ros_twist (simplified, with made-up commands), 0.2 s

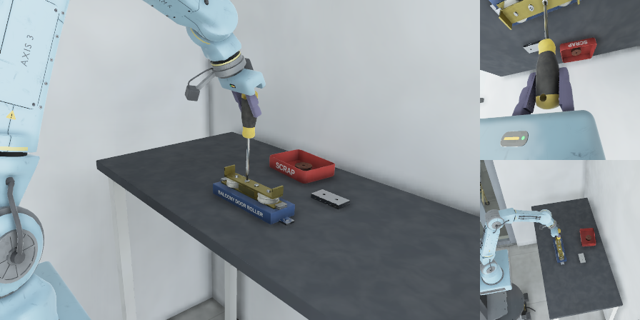R 586 108 215, 43 -2 -90, 6 100 1, 33. Base. Camera 9 -577 412, 60 73 -33, 77 -63 1

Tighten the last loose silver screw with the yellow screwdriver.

twist: {linear: {x: 0.015, y: -0.006, z: -0.001}, angular: {x: 0.01, y: 0.00, z: -1.06}}
gripper: {position: 0.000}
cmd_vel: {linear: {x: 0.000, y: 0.000}, angular: {z: 0.00}}
